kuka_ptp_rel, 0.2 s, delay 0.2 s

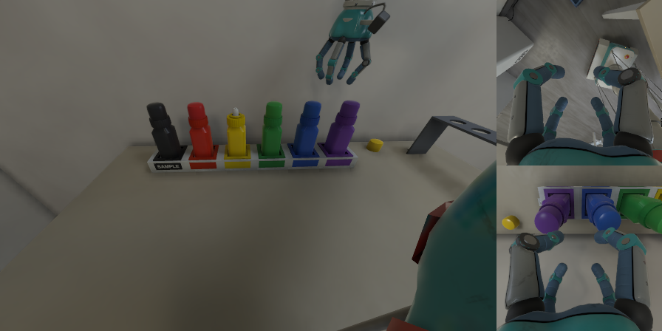R joints 46 101 -52 106 98 -77 10, 380 -523 253, 5 -3 -100, 99 16 4, 57, tips 0 -35 123, 35 0 123, 0 35 123, -35 0 123. L joints 31 113 -40 132 -78 70 5, 279 439 249, -3 0 -100, 86 -51 -2, 54, tips 0 34 123, 34 0 123, 0 -33 123, -34 0 123. Torso joints 490. Base. Head -38 38. Camera 144 -53 336, 62 -49 -62, -62 -79 0

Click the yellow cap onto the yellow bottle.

R: PTP_REL {A1 -4.40, A2 5.02, A3 -3.99, A4 -5.27, A5 6.57, A6 6.23, A7 -12.88}
R: GRIP(57.7)
L: PTP_REL {A1 0.02, A2 0.04, A3 0.03, A4 0.10, A5 0.00, A6 0.00, A7 0.09}
